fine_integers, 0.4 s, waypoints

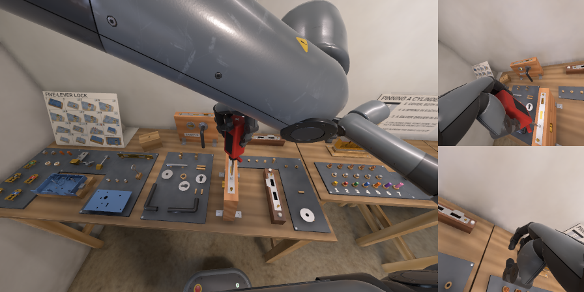R 588 -524 164, 0 0 -100, 92 -39 0, 8, tips 18 29 108, 25 63 109, 6 44 75, -13 40 66. L 400 -68 373, -2 -1 -100, -81 -59 2, 35, tips 14 -21 123, 26 -72 125, 6 -73 125, -14 -43 56. Base. Camera 130 -6 612, 70 -5 -71, -7 -100 0
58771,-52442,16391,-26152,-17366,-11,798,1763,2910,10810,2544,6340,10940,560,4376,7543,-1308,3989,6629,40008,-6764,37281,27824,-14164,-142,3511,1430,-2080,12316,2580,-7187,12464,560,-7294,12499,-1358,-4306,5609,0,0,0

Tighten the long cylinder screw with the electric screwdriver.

58799,-52452,16331,-26155,-17367,-14,837,1772,2916,10810,2550,6345,10936,560,4372,7562,-1328,4001,6568,39841,-6758,36748,27827,-14151,-238,1997,2344,-6787,10207,2390,-4690,11637,560,-4890,11577,-1347,-4298,5604,2,0,1
